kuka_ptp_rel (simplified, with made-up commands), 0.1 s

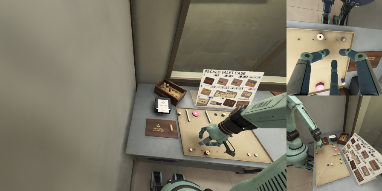R joints 30 9 135 19 42 -110, 246 -109 85, -9 22 -97, 44 89 16, 31, tips 0 -23 147, 20 12 147, -20 12 147. Torso joints 268. Base. Camera 51 217 665, 66 6 -75, 9 -100 0

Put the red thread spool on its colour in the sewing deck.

PTP_REL {A1 2.78, A2 0.66, A3 0.58, A4 -0.15, A5 -0.30, A6 -5.56}
GRIP(30.8)
